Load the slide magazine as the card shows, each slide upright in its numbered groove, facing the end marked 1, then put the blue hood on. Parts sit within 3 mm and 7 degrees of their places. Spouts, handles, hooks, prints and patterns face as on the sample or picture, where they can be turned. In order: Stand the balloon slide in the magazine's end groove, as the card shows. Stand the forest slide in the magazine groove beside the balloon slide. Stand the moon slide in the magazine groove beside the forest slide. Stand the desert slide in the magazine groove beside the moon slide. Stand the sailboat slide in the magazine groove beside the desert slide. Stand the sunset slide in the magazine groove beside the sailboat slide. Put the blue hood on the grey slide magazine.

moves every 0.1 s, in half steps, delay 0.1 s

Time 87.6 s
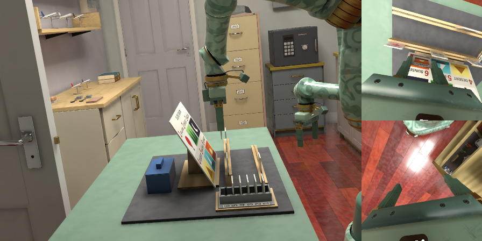C513 R615629651500600501430500429110e678576614 L521579551500600501490501400049e534477500

L479488412504500500500e543530398
L485494414504500500500e543506424
L489498412504500500500e543476446
L489500404504500500500e542462462
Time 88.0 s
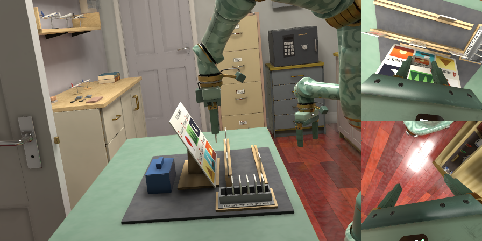C513 R615629651500600501430501429110e678576614 L517576533500600505490505401049e543481479

L489502398504500500500
L491504396504498500500
L495506396504498500500
L495508396504500500500
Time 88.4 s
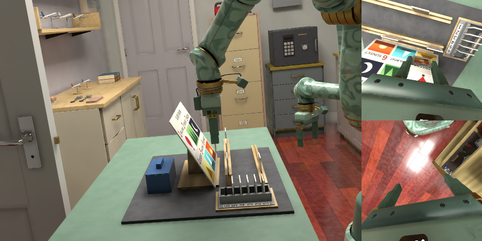C513 R615629651500600501430501429110e678576614 L515577512500600509491509401049e552473472

L497512398506502498500
L501518400506500498500
L505524402504500500500
L509530416
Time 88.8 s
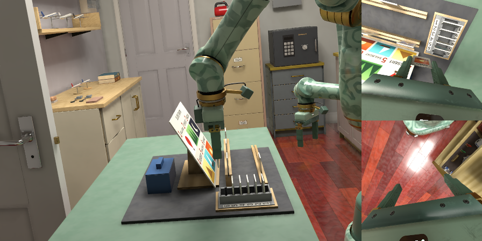C513 R615629651500600501430501429110e678576614 L515580490501599514491514401049e558472466

L511540442500502500500
L510544466
L506536486500500500500
L502522498
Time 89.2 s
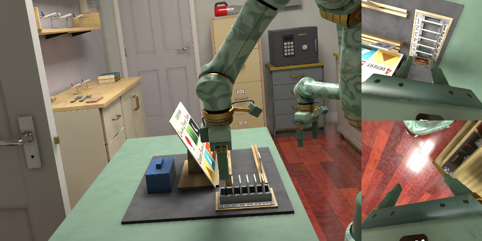C513 R615629651500600501430501429110e678576614 L516589479502599515490515402049e560477462

hold
hold
hold
hold
L502506500
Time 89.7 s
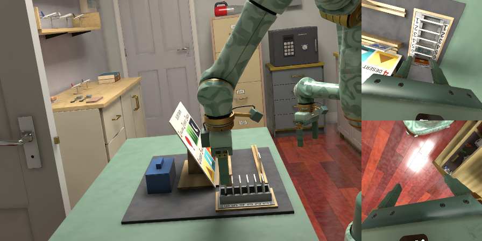C513 R615629651500600501430501429110e678576614 L517591479501599515490515402049e559479463

L502510498
L500510498496500500500
L498508498492500500500
L500506500488500500500
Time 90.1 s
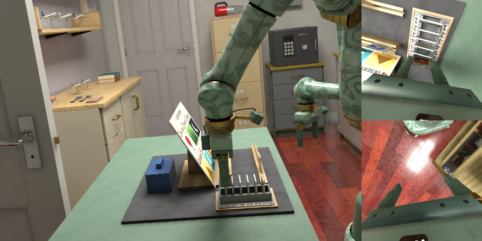C513 R615629651500600501430501429110e678576614 L517592479501599514490514401049e558480463

L502506502484500502500
L502512502484500502500
L500518504488500500500
L500520502492500500500
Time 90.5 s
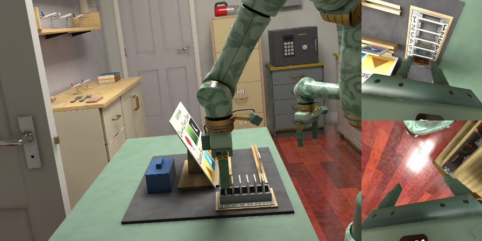C513 R615629651500600501430501429110e678576614 L517594480500600503490503401049e555479466

L500516502
L502508500
hold
hold
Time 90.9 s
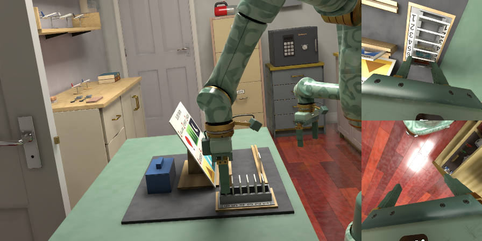C513 R615629651500600501430501429110e678576614 L517598480500600500490500400049e553482467

hold
hold
L502500502498500500500
hold
hold
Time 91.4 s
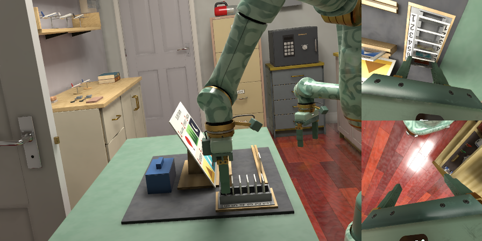C513 R615629651500600501430501429110e678576614 L517598480500600499490499400049e553482467

hold
L502500500500500500525
hold
hold
hold
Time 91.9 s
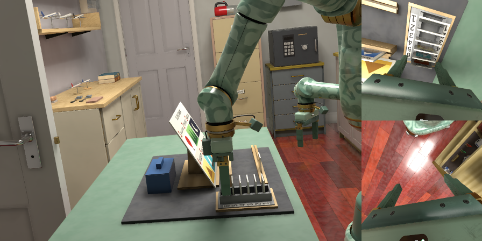C513 R615629651500600501430501429110e678576614 L517598480500600499490499400074e553482467

L500490500
L500474500
L494450502502512500500
L480426504504530500500
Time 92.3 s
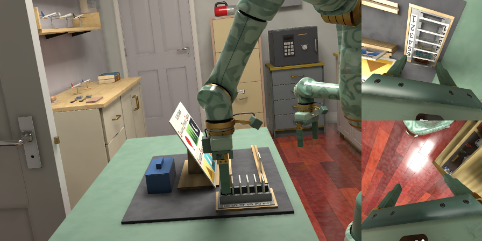C513 R615629651500600501430501429110e678576614 L517596480500600499490499400074e553480467

L466422508506556498500
L454432512510582498500
L444448519512598498500
L438460525512602498500
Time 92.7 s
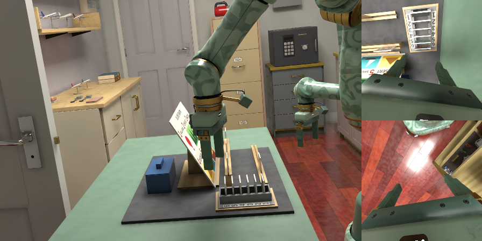C513 R615629651500600501430501429110e678576614 L510580482501600503453503412074e559475464

L434466529512604498500
L434474531510604500500
L436480533510604500500
L436486537512602500500
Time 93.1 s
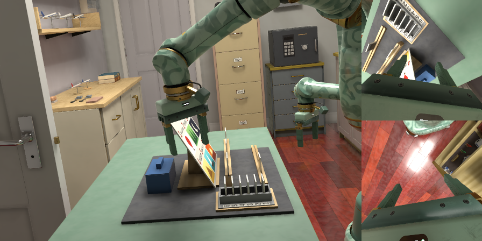C513 R615629651500600501430501429110e678576614 L496573487508599509405510470074e554486465

L438494543512602500500
L442504547510602500500
L447512551508602500500
L453518556510602500500
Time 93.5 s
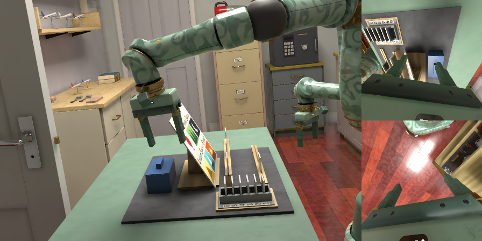C513 R615629651500600501430501429110e678576614 L483571496516598509411511545074e543505475

L463526560510604500500
L475534562510602502500
L489540562508594502500
L499546562506578502500
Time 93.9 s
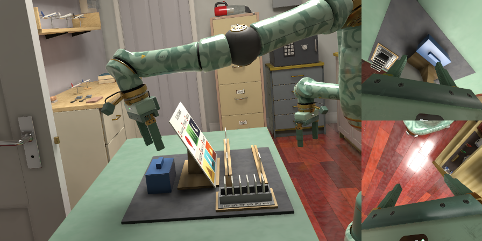C513 R615629651500600501430501429110e678576614 L474577509522597502467505594074e534517497

L505544552504552500500
L506534532502524500500
L504520516
hold
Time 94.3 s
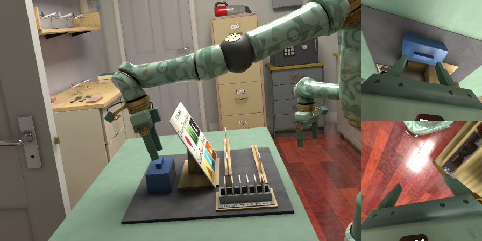C513 R615629651500600501430501429110e678576614 L475585519523597497507502600074e533522506

hold
hold
L500504500500502500493
L500510498
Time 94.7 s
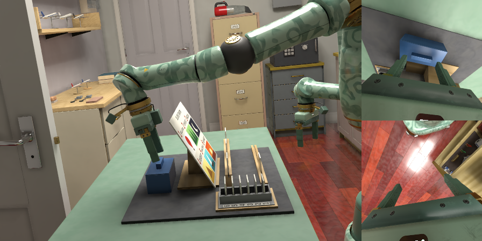C513 R615629651500600501430501429110e678576614 L475587520522597497508502600074e533522507

L502516500
L506520500
L506520498
L504514498
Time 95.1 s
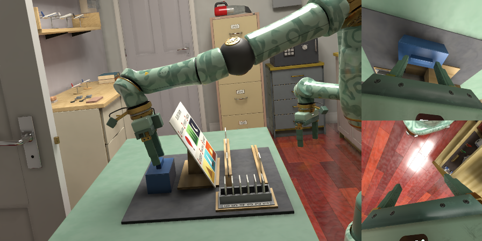C513 R615629651500600501430501429110e678576614 L475590520522597496509502600067e533524508

L502508500
hold
hold
hold
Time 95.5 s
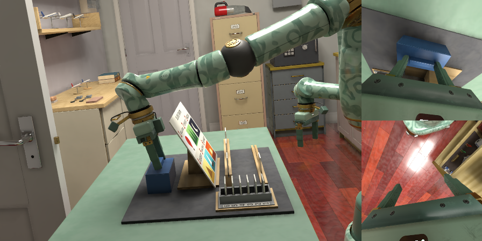C513 R615629651500600501430501429110e678576614 L476592520522597496509502600067e533524508

L500498500500500500492
hold
L502500500500500500492
hold
hold
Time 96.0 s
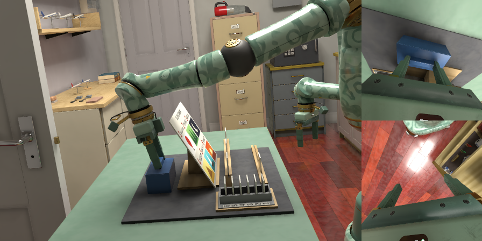C513 R615629651500600501430501429110e678576614 L476592520522597496509502600059e533524508

hold
L500492498
L500478494
L500460478500494500500
L500448452502482500500e502470452
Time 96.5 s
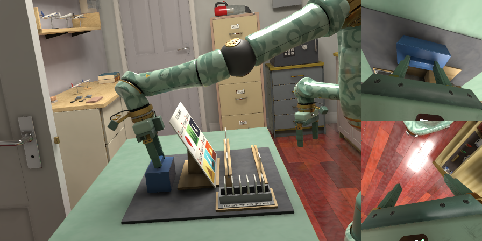C513 R615629651500600501430501429110e678576614 L476590519522597496509502600058e533524507

L501440428502466498500
L505440418502450496500
L511444414502442494500
L521448412500438494500
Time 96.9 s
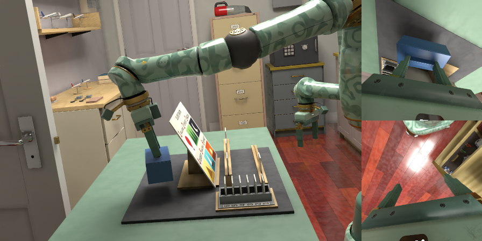C513 R615629651500600501430501429110e678576614 L476579506523597503485501599058e535517495

L533454412500438496500
L547462416502440496500
L563470425502440496500
L577480441502440494500e563374423
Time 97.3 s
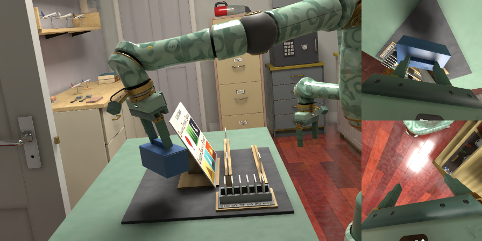C513 R615629651500600501430501429110e678576614 L483569487522597514443501582058e542507477

L590492457502440494500e561374447
L598504467502440494500e570400455
L604514477502438494500e576430455
L606522489504440494500e582454455
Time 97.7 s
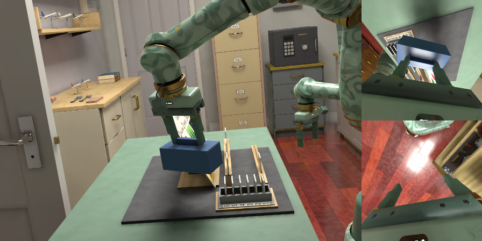C513 R615629651500600501430501429110e678576614 L500567478516596524413503549058e556482464

L600526499502448494500e578474459
L590526509502464496500e570488465
L568522511502480498500e550498475
L542518508
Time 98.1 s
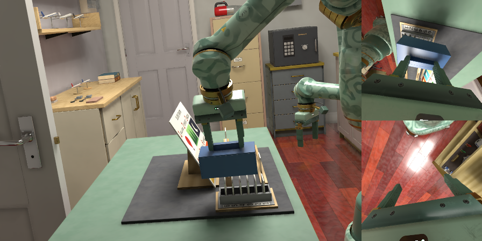C513 R615629651500600501430501429110e678576614 L521572477509595530401505513058e573475455

L520512504
L506506502
hold
hold
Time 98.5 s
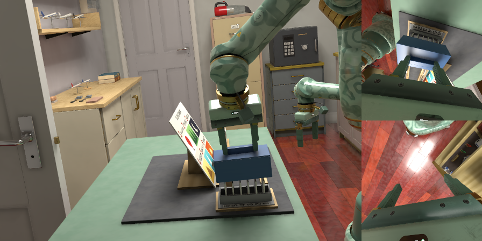C513 R615629651500600501430501429110e678576614 L527575478508595531401505510058e576475453

L500506498
L500516498502500500500
L498526498
L498532498
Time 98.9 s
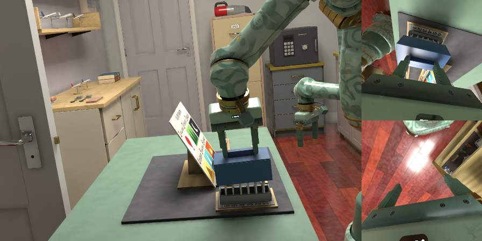C513 R615629651500600501430501429110e678576614 L527578478508594532401505510058e576476453

L498532498
L500528500
L502518502
L506510504498500500500
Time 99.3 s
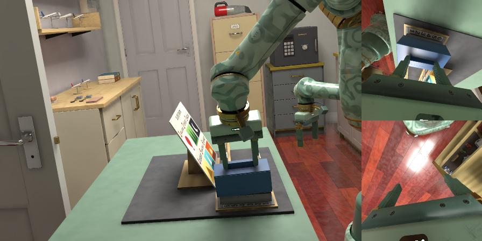C513 R615629651500600501430501429110e678576614 L527584477508594532401505510058e573480453

L508506506494500504500
L506508508490500506500
L504512506488500506500
L504518504490500506500
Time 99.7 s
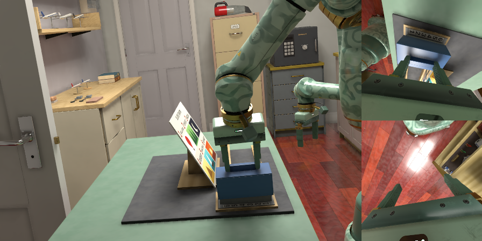C513 R615629651500600501430501429110e678576614 L528586479505596527400502509058e572479454

L502518504494500504500
L500516502
L500510500
hold
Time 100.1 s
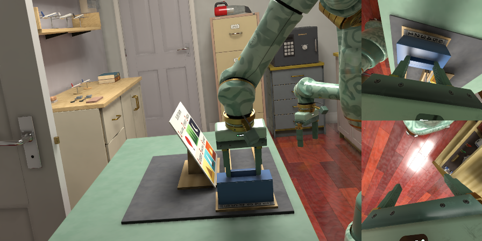C513 R615629651500600501430501429110e678576614 L528590479503597523400501509058e570479455

hold
L502502500500500502532
hold
hold
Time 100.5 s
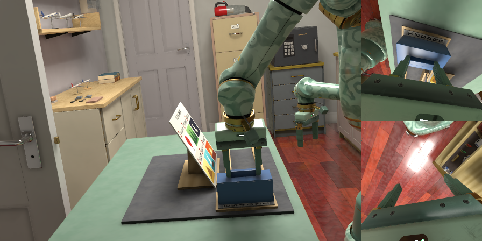C513 R615629651500600501430501429110e678576614 L528590479503597523400500509073e569480455

hold
L500492498
L500482498
L502464500
